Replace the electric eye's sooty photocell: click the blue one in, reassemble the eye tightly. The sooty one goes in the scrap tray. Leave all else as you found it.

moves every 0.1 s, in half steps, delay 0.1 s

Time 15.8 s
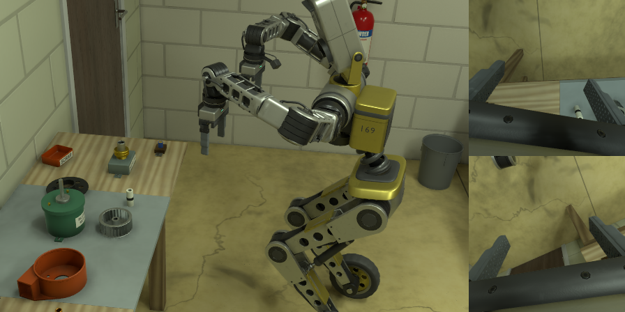C530 R525709716500600500464500407110e556666780 L495711636500600500464500407110e549669589

hold
B501500503
B505500510
B511500521
B517500532
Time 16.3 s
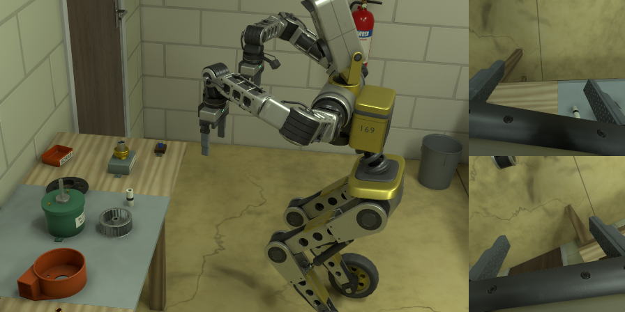C530 R523709714500600500467500406110e551666779 L495711633500600500467500406110e550669588

R498500499 B522501542
L501500498 B527502551
B531502559
B534502565
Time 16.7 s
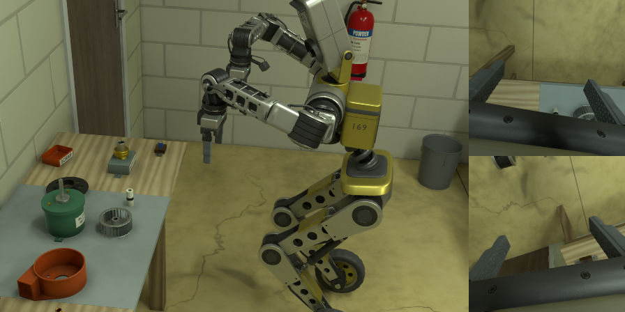C530 R511709704500600500481500402110e529666773 L496711620500600500481500402110e557670584

L500500500 B536502571
B538502575
L501500498 B540503578
R501500498 B541503580
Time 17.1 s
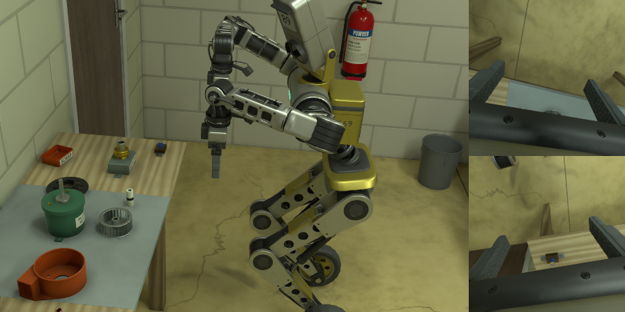C530 R496709687500600500503500400110e499666758 L500711601500600500503500400110e568670579

B542503580
B541503578
B539503575
B536503571
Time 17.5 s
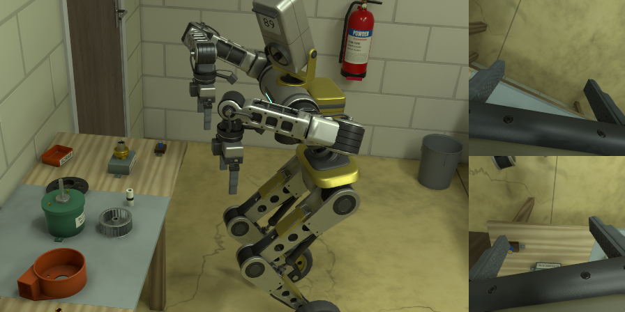C530 R485709665500600500527500404110e471666734 L509711583500600500527500404110e580670577

R500500500 B533502566
L500500500 B530502559
B526501550
B521501541
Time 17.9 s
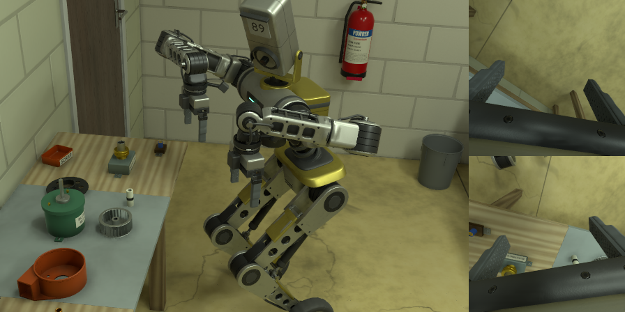C530 R480709646500600500544500410110e454666713 L519711570500600500544500410110e590670578

R501500503 L499500502 B516500532
B511500522
R499500502 B506500511
L497500501
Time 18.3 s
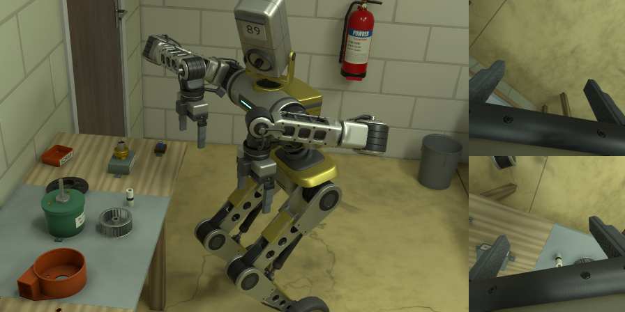C530 R479709639500600500550500413110e448666704 L523712566500600500550500413110e593670579

hold
L500498500
hold
hold
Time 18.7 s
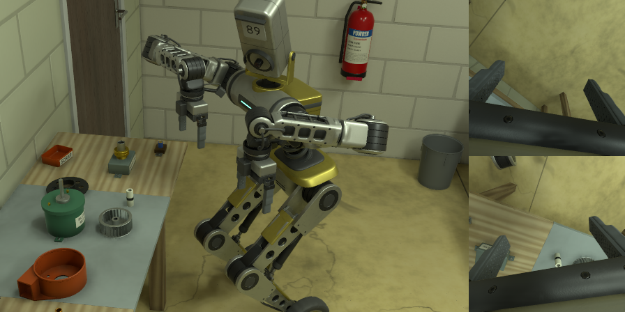C530 R479709640500600500550500413110e448666704 L523711566500600500550500413110e593669579

R497500501500502500500
R484502509500514500500
R468504519500530500493
R443506531500554500500
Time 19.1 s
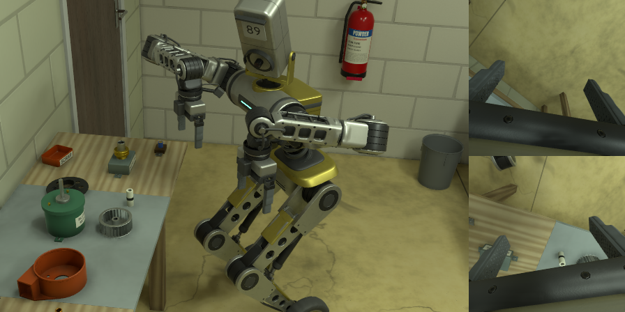C530 R476710642500600500540500408103e446666707 L523711566500600500550500413110e593669579

R423508542500574500494
R409510549500584500500
R405510551500588500494e481498574
R404510553500590500500
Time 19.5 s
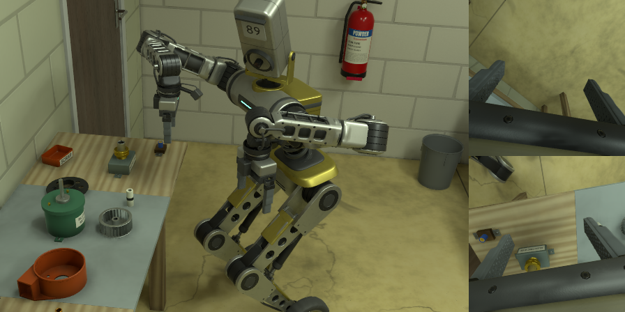C530 R457712651500600500481500402091e441666721 L523711566500600500550500413110e593670579

R404510553500592500494
R404510553502592501500
R404510553502590501495
R407510551500586500500e497502547
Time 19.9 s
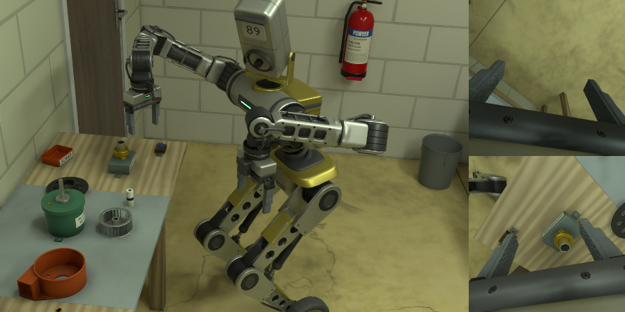C530 R434714664500600500418500443080e439668734 L523711566500600500550500413110e593670579

R415510546500580500500
R436506534502560501500
R459504521502538501500
R478502511500520500500
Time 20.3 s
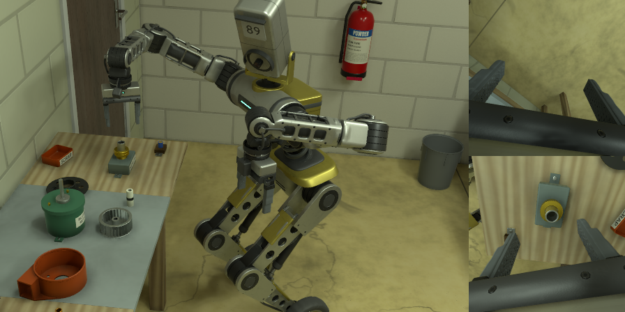C530 R422715671501600500403501477080e438669740 L523711566500600500550500413110e593669579

R491502506499508502497
hold
hold
hold
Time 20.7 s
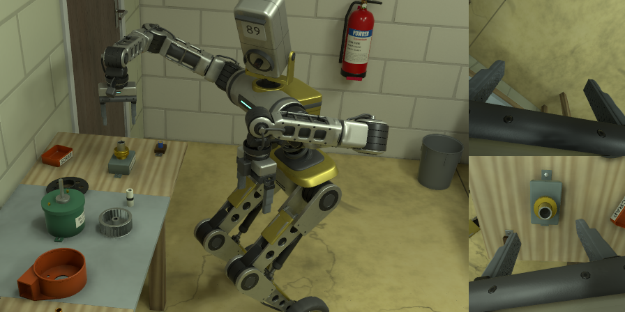C530 R421716671500600500402500481077e438669741 L523711566500600500550500413110e593669579

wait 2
R501514498
R501530498501500498494
R501552498
R502566497
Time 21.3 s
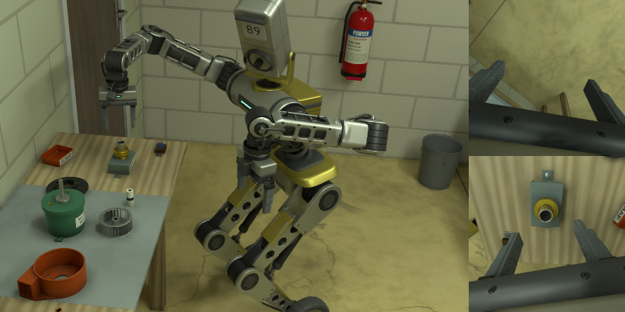C530 R421722671500600500402501481071e437672741 L523711566500600500550500413110e593669579

R502572497
R502568497499500502497e493520500
R501556498
R500544500
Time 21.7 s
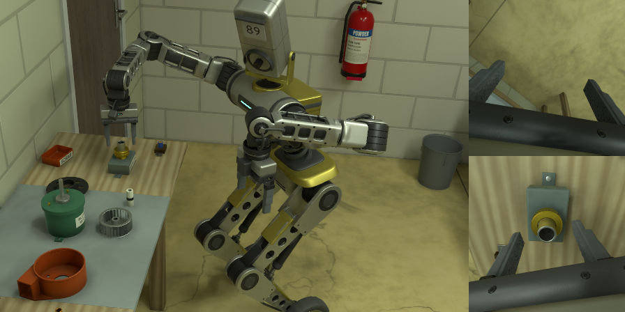C530 R421736670500600500402500481068e436677741 L523711566500600500550500413110e593669579

R500536500
R500528500
R500516500
R501508498
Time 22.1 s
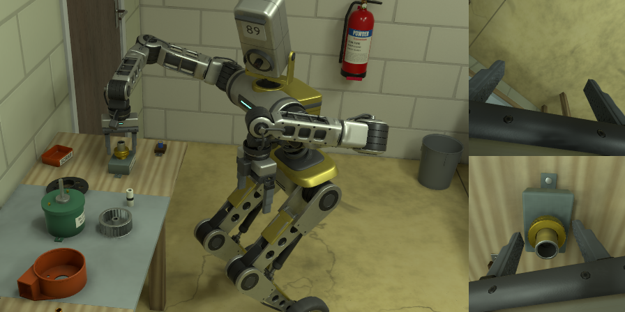C530 R421742670500600500402500481068e435679741 L523711566500600500550500413110e593669579

hold
R500500500
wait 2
R500500500500500500460
R500500500500500500460
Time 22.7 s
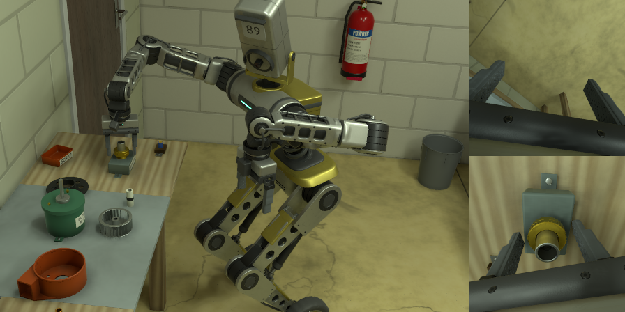C530 R421743670500600500402500481046e435679741 L523711566500600500550500413110e593669579

R500500500500500500460
R500500500501500498490
R500500500501484498490
R500500500500458500490
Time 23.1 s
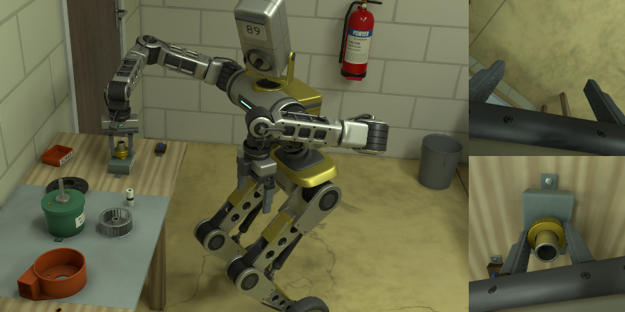C530 R421743670500600500403500477045e435680741 L523711566500600500550500413110e593669579

R500500500500430500500
R500500500500408500500e498504499
R500500500500396500500
R500500500500392500500
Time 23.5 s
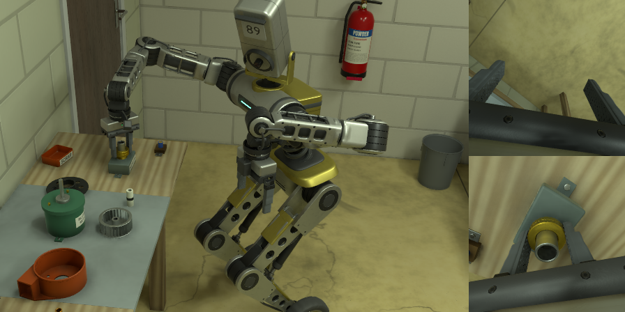C530 R421742670500600500443500418045e434681741 L523711566500600500550500413110e593669579

R502500501500392500500
R502500501500392500500e498506499
R502500501500392500500
R502500501500392500500
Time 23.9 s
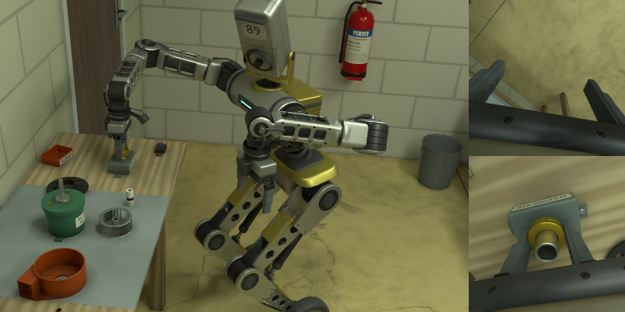C530 R421742670500600500520500402045e434683741 L523711566500600500550500413110e593669579

R502500501500392500500e498508499
R502500501500390500500
R502500501500390500500
R502500501500392500500e500502500
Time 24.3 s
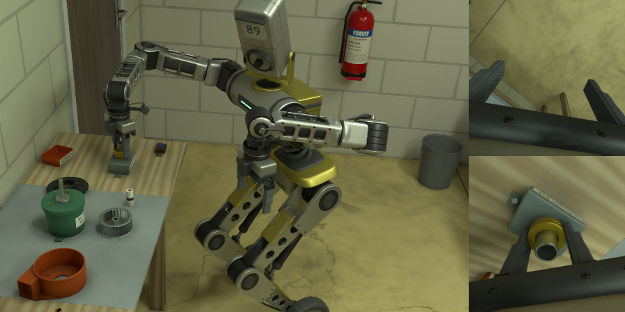C530 R421742670500600500579500439045e433686741 L523711566500600500550500413110e593669579

R502500501500392500500
R502500501500392500500
R502500501500392500500
R502500501500392500500e499504502
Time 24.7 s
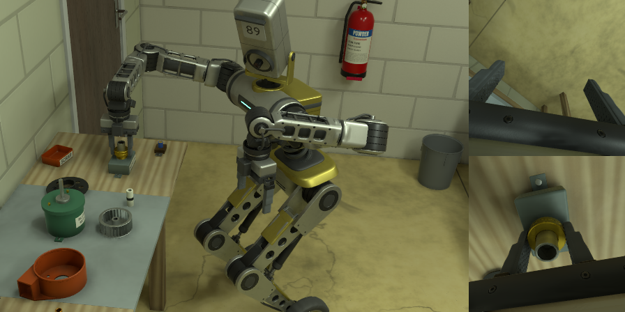C530 R421742670500600500599500514045e433687741 L523711566500600500550500413110e593670579

R502500501500392500500
R500500500500392500500
R500500500500392500500e501502503
R500500500500392500500
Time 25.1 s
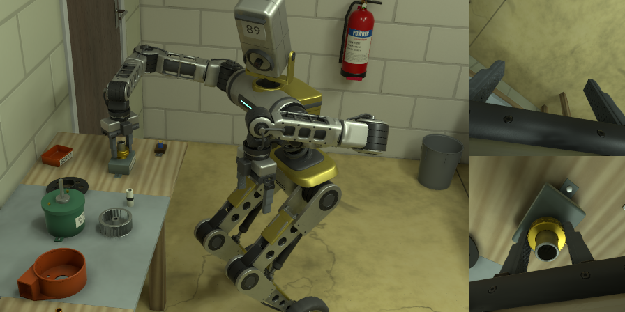C530 R421742670500600500558500581045e433688741 L523711566500600500550500413110e593669579

R500500500500390500500
R500500500500390500500
R500500500500392500500e501500503
R500500500500392500500
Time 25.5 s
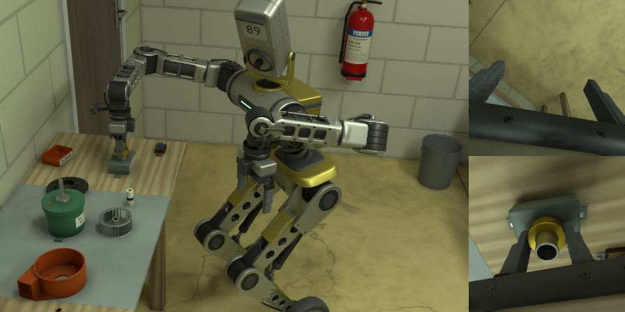C530 R421742670500600500482500598045e433689741 L523711566500600500550500413110e593669579

R500500500500392500500
R500500500500392500500
R500500500500400500500
R500500500500416500500e500498500
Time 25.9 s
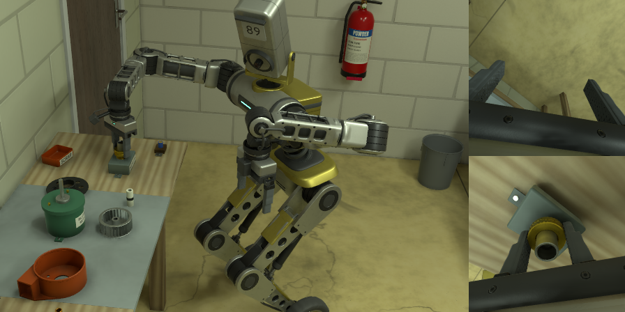C530 R421742670500600500418500557045e432691741 L523711566500600500550500413110e593670579

R500500500500442500500
R500500500500472500500
hold
hold
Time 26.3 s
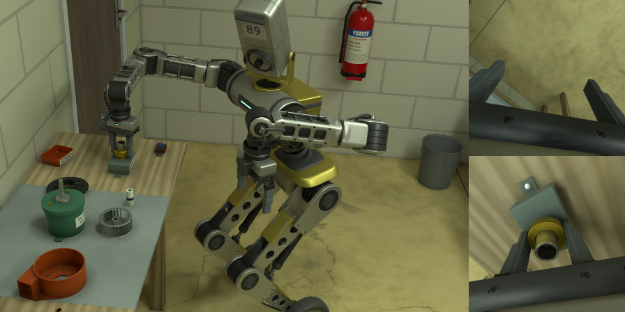C530 R421742670500600500406500533045e433691742 L523711566500600500550500413110e593669579

R500500500500500500516
hold
hold
hold
R500500500500506500500
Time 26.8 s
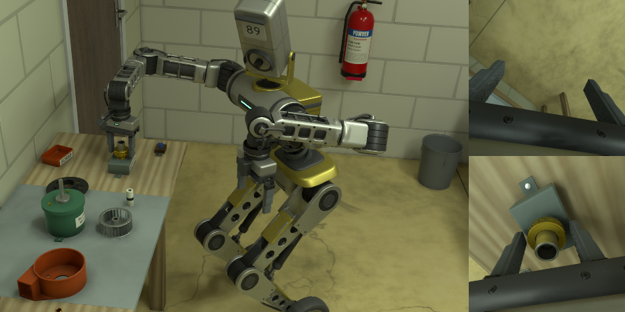C530 R421742670500600500406500533061e433691742 L523711566500600500550500413110e593669579

R500500500500530500500
R500500500500558500500
R500500500500582500500
R500500500500598500500e501490498
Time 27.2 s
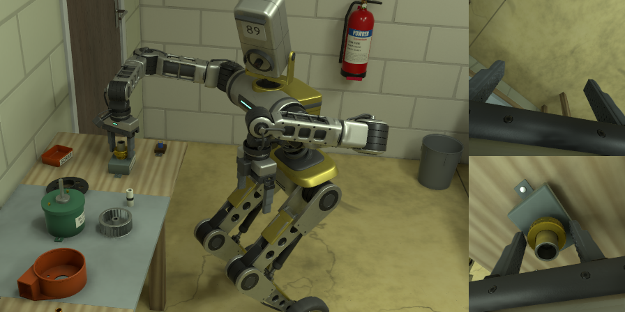C530 R421742670500600500419500559061e433691742 L523711566500600500550500413110e593669579

R500500500500606500500
R500498500500608500500
R500500500500610500500
R500500500500610500500e502490501
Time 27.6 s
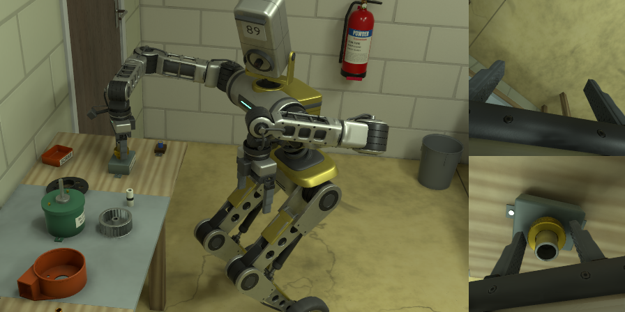C530 R421742670500600500495500600061e433690741 L523711566500600500550500413110e593669579

R500500500500608500500
R500500500500608500500
R500500500500608500500
R500500500500608500500e502492501
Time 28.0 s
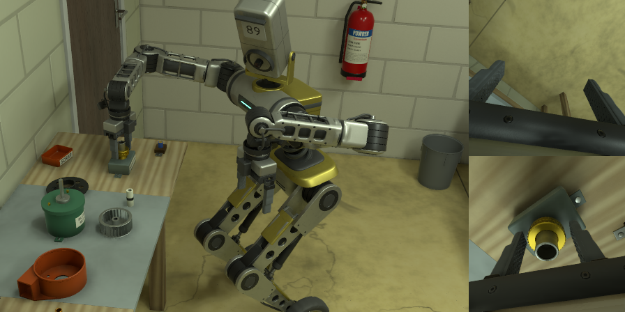C530 R421742670500600500561500579061e433688741 L523711566500600500550500413110e593669579

R500500500500608500500
R500500500500608500500
R500500500500608500500e502490501
R500500500500608500500
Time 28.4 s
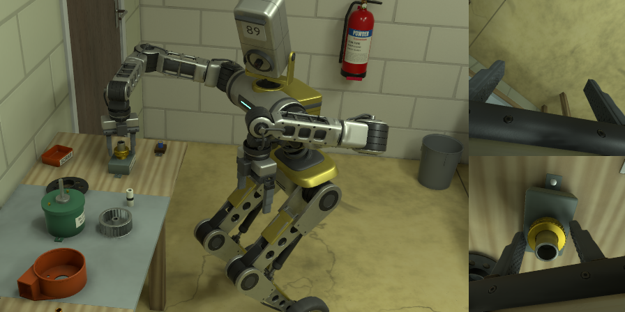C530 R421742670500600500600500501061e433687741 L523711566500600500550500413110e593669579

R500500500500608500500
R500500500500608500500e502492501
R500500500500608500500
R500498500500608500500
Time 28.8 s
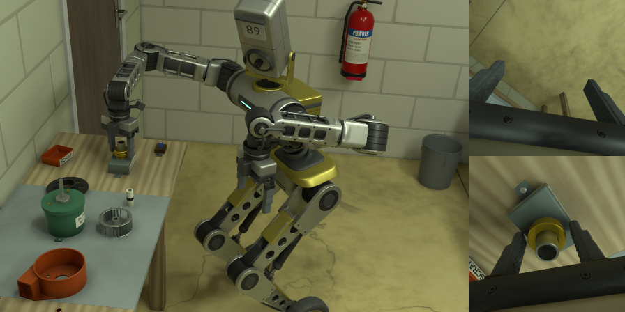C530 R421742670500600500570500428061e433685741 L523711566500600500550500413110e593669579

R500500500500608500500e502492501
R500500500500608500500
R500500500500608500500e503488499
R500500500500608500500
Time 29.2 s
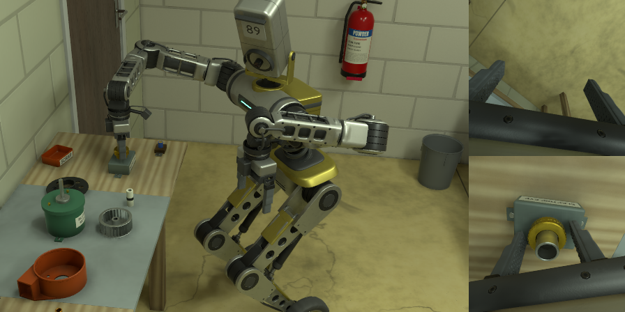C530 R421742670500600500507500400061e434683741 L523711566500600500550500413110e593669579

R500500500500608500500
R500500500500608500500e503488499
R500500500500608500500
R500500500500606500500
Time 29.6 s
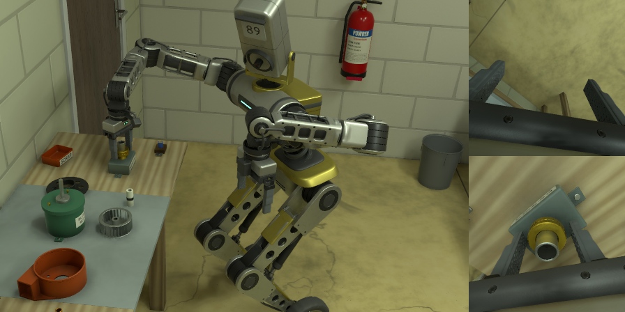C530 R421742670500600500433500426061e434681741 L523711566500600500550500413110e593669579

R502502501500592500500
R500500500500574500500e503488499
R500498500500542500500
hold
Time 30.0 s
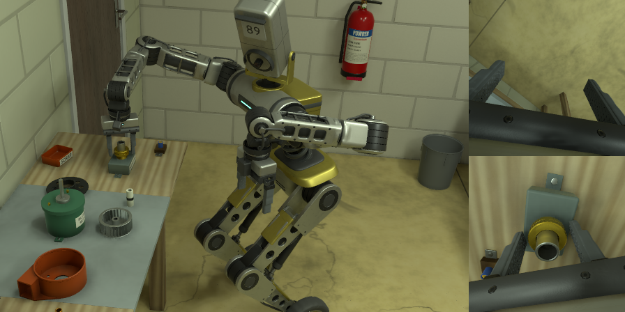C530 R421742670500600500402500481061e435679741 L523711566500600500550500413110e593669579

R500502500500502500500
hold
R500500500
R500500500500500500460
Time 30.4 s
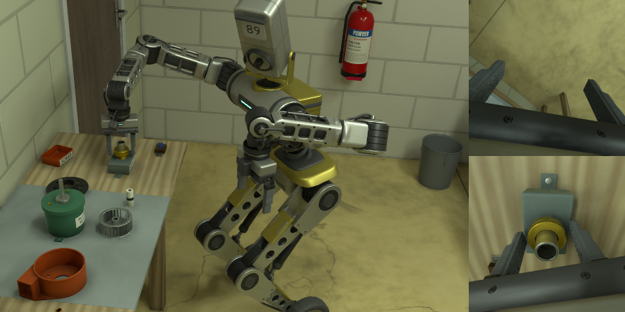C530 R421742670500600500402500482061e435679741 L523711566500600500550500413110e593669579

R500500500500500500460
R500500500500500500460
R500500500500500500490
R500500500500494500490
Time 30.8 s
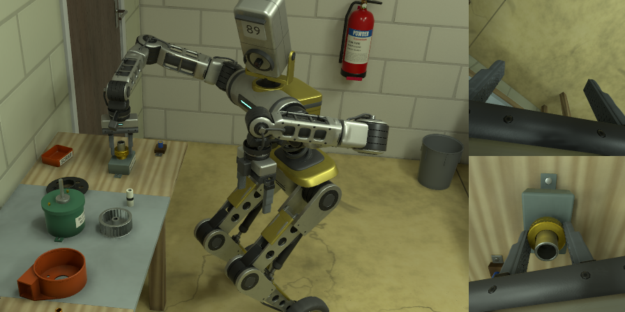C530 R421742670500600500402500482045e435679741 L523711566500600500550500413110e593669579

R500500500500470500490
R500500500500442500500
R500500500500418500500
R500500500500402500500e499506502
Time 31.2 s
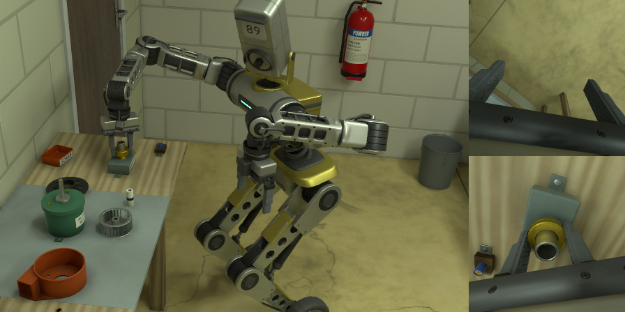C530 R421742670500600500416500446045e434681741 L523711566500600500550500413110e593669579

R500500500500394500500
R500500500500392500500
R502500501500392500500
R502500501500392500500e499506502
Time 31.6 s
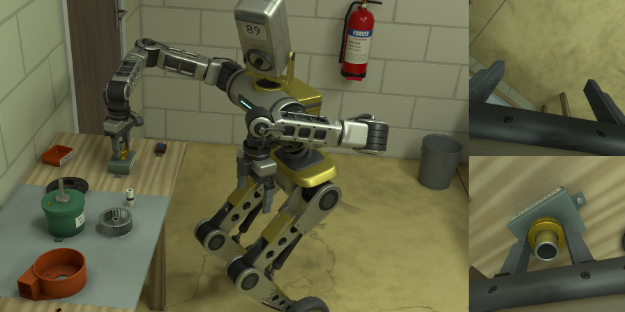C530 R421742670500600500480500402045e434683741 L523711566500600500550500413110e593669579

R502500501500390500500
R502500501500390500500
R502500501500392500500e499506502
R502500501500392500500
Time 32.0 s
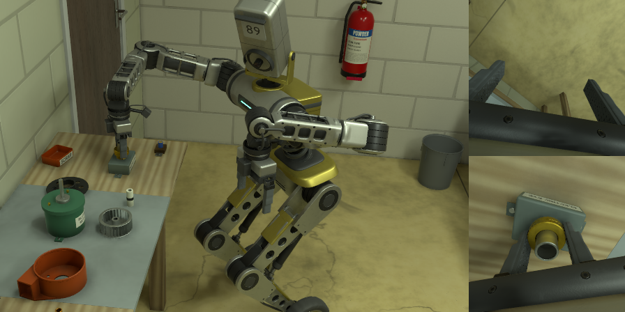C530 R421742670500600500557500418045e433685741 L523711566500600500550500413110e593669579

R502500501500392500500
R502500501500392500500e499508502
R502500501500392500500
R502500501500392500500e500502500
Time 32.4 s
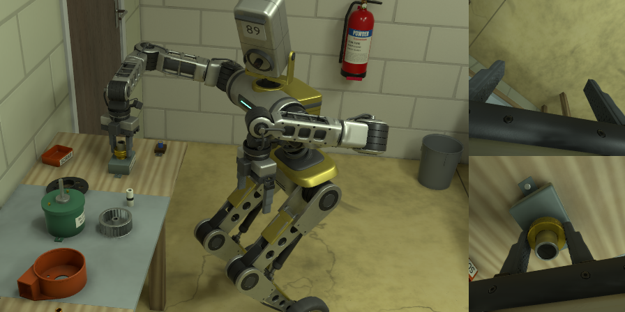C530 R421742670500600500600500494045e433686741 L523711566500600500550500413110e593669579

R502500501500392500500
R502500501500390500500
R501500503500390500500
R501500503500392500500e499504502
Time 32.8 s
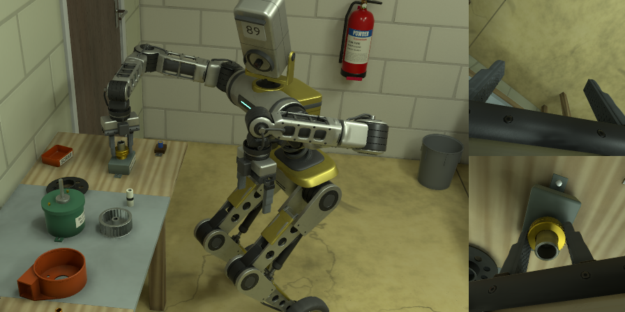C530 R421742670500600500580500560045e433688741 L523711566500600500550500413110e593670579

R500500500500392500500
R500500500500392500500
R500500500500392500500e500502500
R499500502500392500500
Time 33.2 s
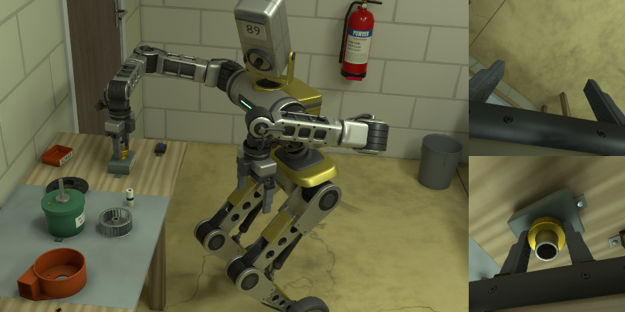C530 R422742670500600500512500599045e433689742 L523711566500600500550500413110e593669579

R500500500500392500500
R500500500500392500500
R500500500500392500500e500500500
R500500500500394500500
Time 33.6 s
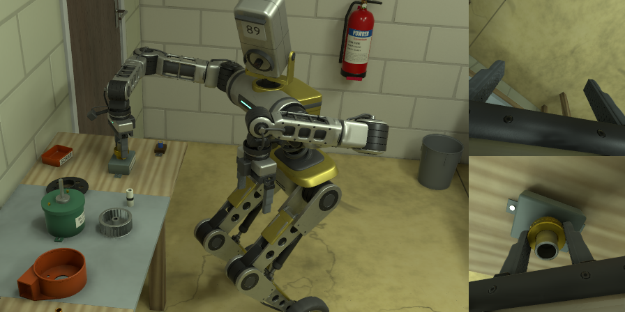C530 R421742670500600500430500571045e433690742 L523711566500600500550500413110e593669579

R500500500500406500500
R500500500500426500500
R500500500500458500500
hold
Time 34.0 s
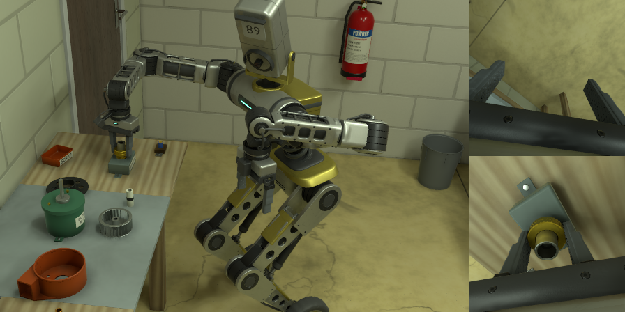C530 R421742670500600500406500534045e432691742 L523711566500600500550500413110e593669579

R500500500500498500500
hold
R500500500500500500516
hold
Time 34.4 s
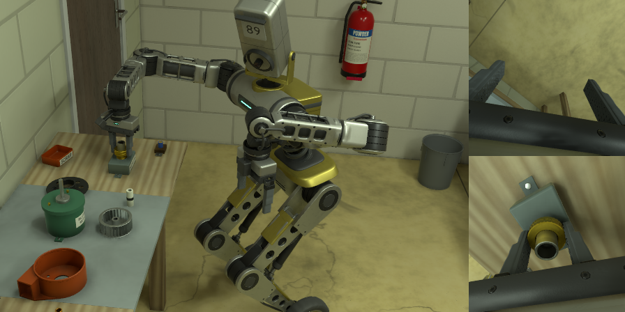C530 R421742670500600500406500533061e432691742 L523711566500600500550500413110e593669579

hold
hold
R500500500500504500500
R500500500500528500500
R500500500500558500500e501490498
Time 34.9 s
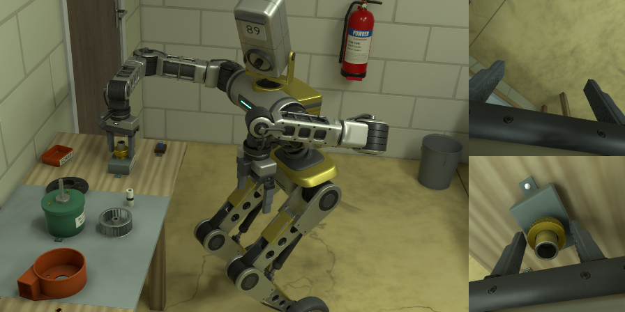C530 R421742670500600500409500541061e432691742 L523711566500600500550500413110e593669579

R500500500500584500500
R500498500500600500500
R500500500500606500500
R500500500500608500500e501490498
